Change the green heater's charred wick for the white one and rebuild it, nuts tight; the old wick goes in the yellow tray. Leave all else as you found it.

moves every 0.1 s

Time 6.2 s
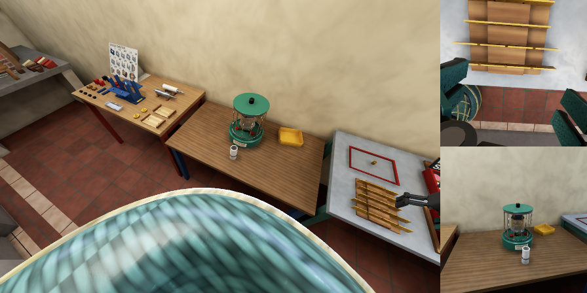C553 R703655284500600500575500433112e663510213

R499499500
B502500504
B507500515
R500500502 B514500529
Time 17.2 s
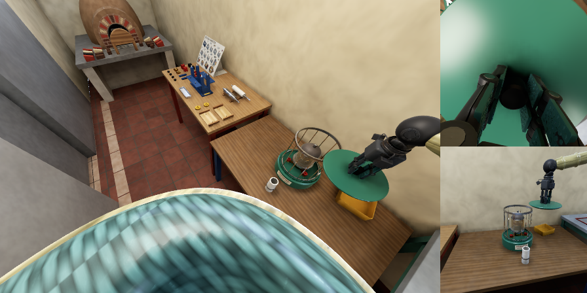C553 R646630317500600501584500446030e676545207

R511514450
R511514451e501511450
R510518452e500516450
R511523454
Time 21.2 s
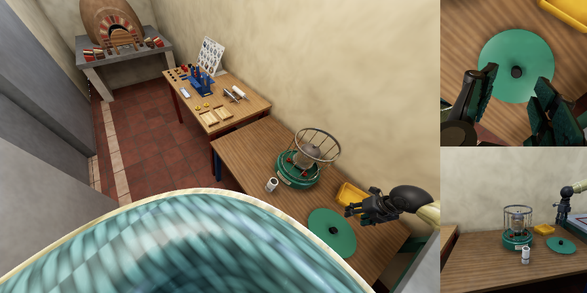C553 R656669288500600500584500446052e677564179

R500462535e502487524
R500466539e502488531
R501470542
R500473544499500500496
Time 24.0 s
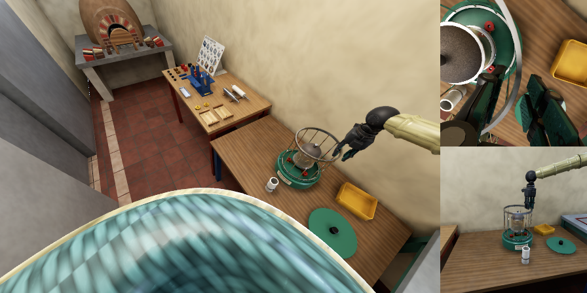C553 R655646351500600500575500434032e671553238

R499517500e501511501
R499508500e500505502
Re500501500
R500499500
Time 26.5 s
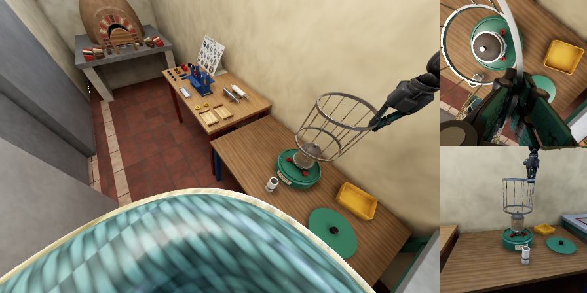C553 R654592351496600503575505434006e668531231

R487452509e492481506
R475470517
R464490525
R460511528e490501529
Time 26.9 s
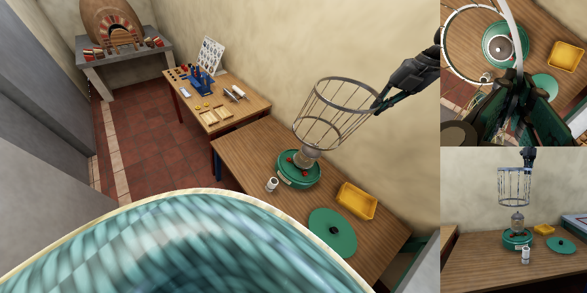C553 R645579358497600503575505433006e664524239

R461522527e492509529
R463527525e492511529
R462527525e491511529
R462528525e490512529
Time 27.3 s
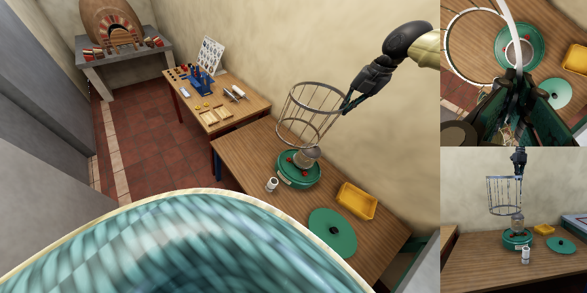C553 R628590370497600503574504433006e659527252

R462528525e488512531
R463527525e487512530
R463528525e485513531
R463527525e484515531
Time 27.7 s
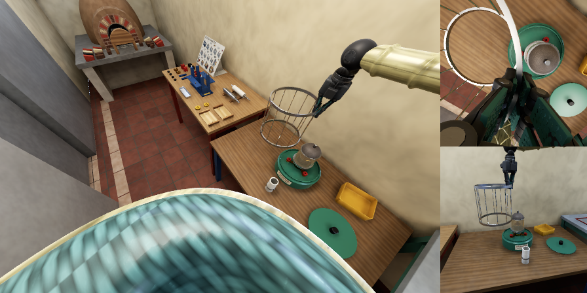C553 R612603381497600503574504433006e652532267

R462527525e483516531
R462527525e481515531
R463527525e480516530
R463527525e479518530
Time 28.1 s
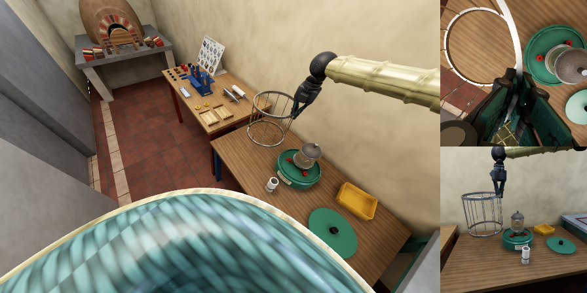C553 R596616392497600503574504433006e643538282

R463528525e477519530
R464530524e477520528
R465533523e476521527
R469536520e478524524
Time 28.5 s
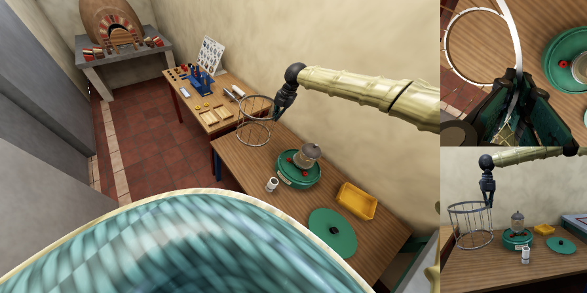C553 R580630403497600503575504433006e631547296

R473539518e480528521
R477543516e482528517
R482546513e484530515
R487548509e487531512
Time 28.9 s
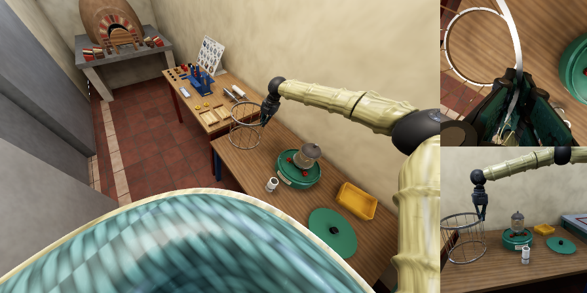C553 R570649410497600503575504433006e621559305

R491548506e491531507
R495542503e495526504
R499534501e497522502
R500523499
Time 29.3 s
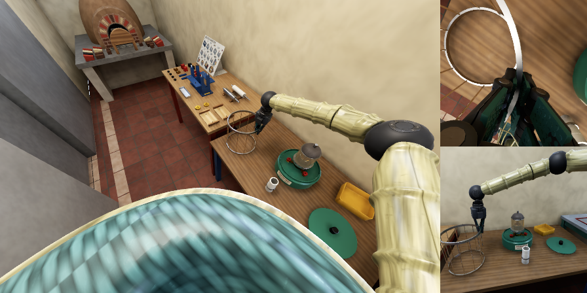C553 R567668412497600503575504434006e616570308

R501514499
R500506500
hold
hold
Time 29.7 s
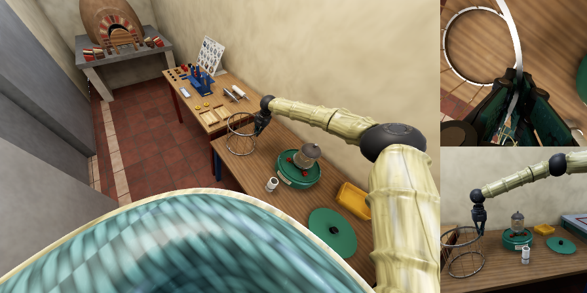C553 R567671413497600504575505434006e616572309

hold
R501505499500500502526
hold
hold
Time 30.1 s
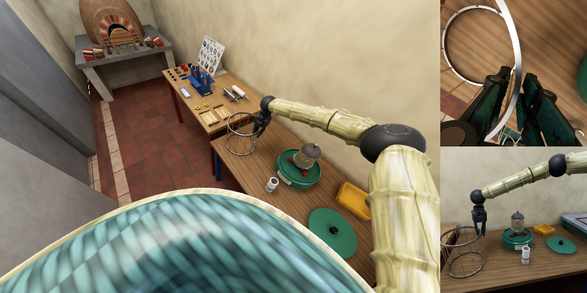C553 R567672412496600504575505434031e616573309

hold
R500497499
R500488500
R500479500e505487498
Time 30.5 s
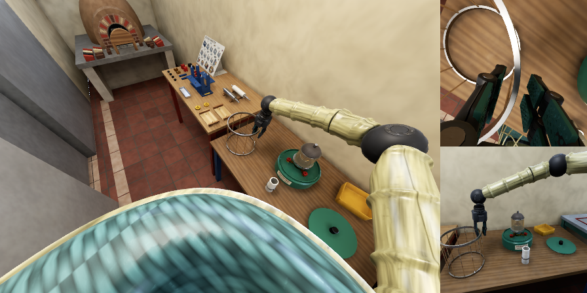C553 R567670412496600504575506434032e617572308

R500470500e505485497
R502466499e505481497
R511463493500499500500e514476490
R522466485499498500503e522477484
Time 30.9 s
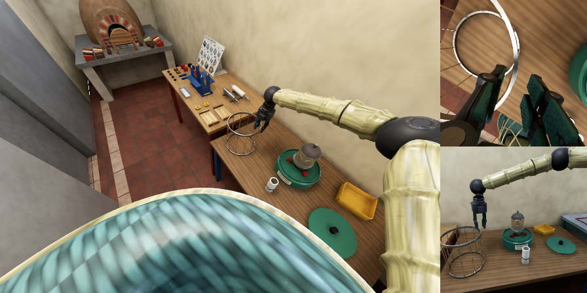C553 R569656411496600504575506434032e621563305

R534473479499498499500e529479477
R542483474499497499500e533485473
R545488472499497499500e535488469
R546487472499497499500e533489469
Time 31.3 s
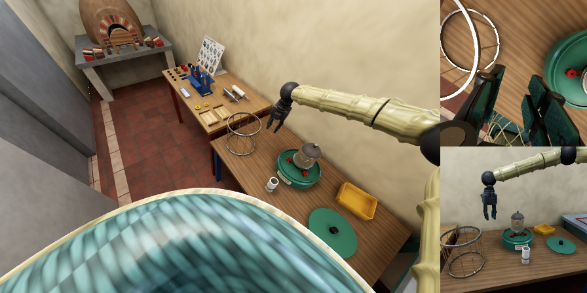C553 R586647400497600504578505437035e635556294

R545487471498497499500e531487467
R545487471498497499503e528489469
R545487472499497499500e527490468
R544487472499497499500e526491466
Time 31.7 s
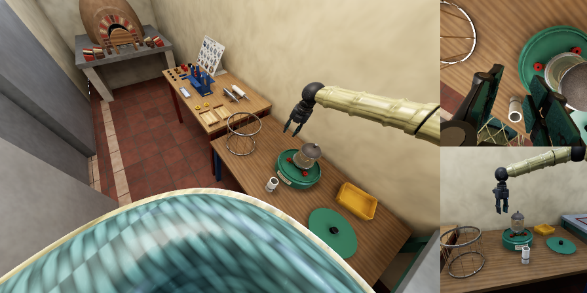C553 R605641388498600502580503441038e648550280

R545487472499497499500e524490466
R544487473499497499500e522492467
R541487474499498499500e519492469
R537489476498498499500e516493471
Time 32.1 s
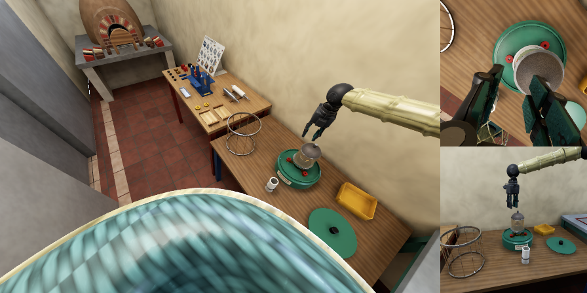C553 R625636375499600501583501444038e658547264

R529491482499498499500e511496480
R519494488
R509497494499499500500
hold
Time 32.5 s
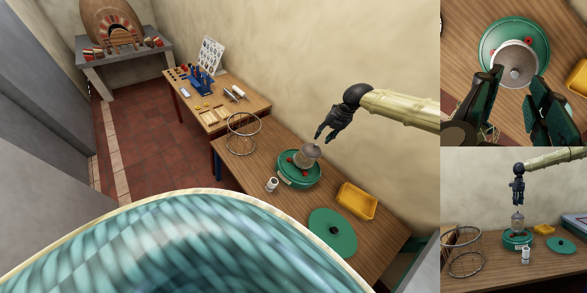C553 R634633370500600500584500446038e662545257

hold
hold
R500508500500500500497
R500516500500500500496
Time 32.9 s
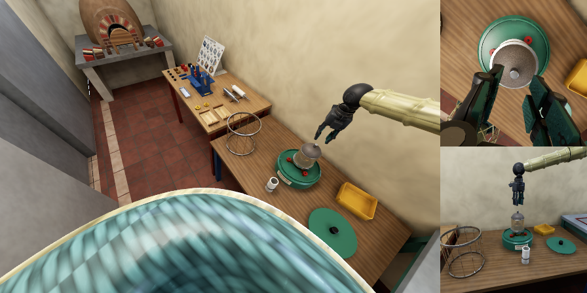C553 R634634370500600500584500446037e662545258

R500523501e501512502
R500525501e501515503
R500525500e501514502
R499523500e500511503
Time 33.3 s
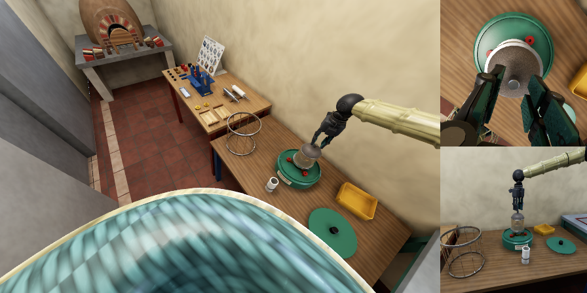C553 R634645370500600500584500446034e662551259

R499517500e500508502
R499512500e500508502
R500506500e500504501
hold
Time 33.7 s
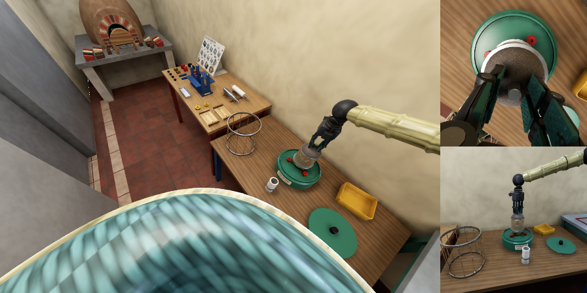C553 R634651370500600500584500446034e662554260

hold
R499499500500500500466
hold
hold
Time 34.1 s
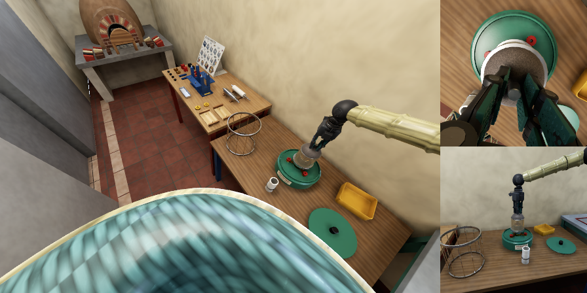C553 R634651370500600500584500446012e662554260

hold
hold
hold
R500490500
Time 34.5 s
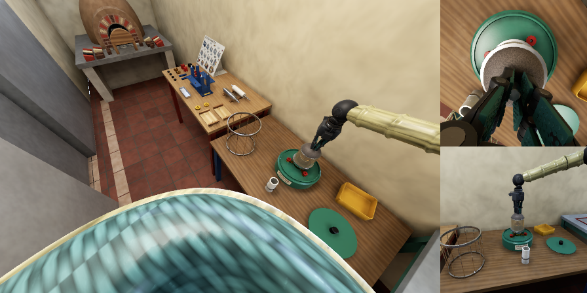C553 R634650370500600500584500446011e662554260

R502480500
R511472498e503487491
R522474494e506491486
R536487491e509498481
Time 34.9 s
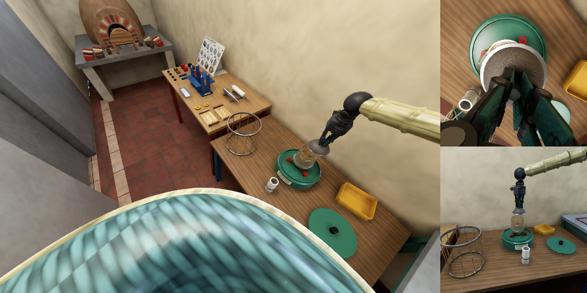C553 R641640368500600500584500446011e663549256

R545503490e509505483
R549512489e509509484
R550513489e509511483
R548514489e508513485
